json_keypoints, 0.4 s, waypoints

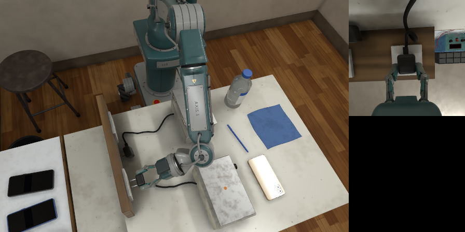R 641 -267 101, 0 -90 -44, 100 0 0, 35. Base. Camera 820 -277 838, -43 21 -88, 32 94 7
{"arm": {"points": [640.9, -159.8, 154.5, 613.4, -267.5, 101.4, 668.7, -267.4, 101.3]}, "base": [0.0, 0.0, 0.000]}

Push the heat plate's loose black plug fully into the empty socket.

{"arm": {"points": [641.6, -170.3, 152.0, 631.5, -278.2, 99.4, 651.7, -278.2, 99.3]}, "base": [-0.1, 0.8, 0.000]}
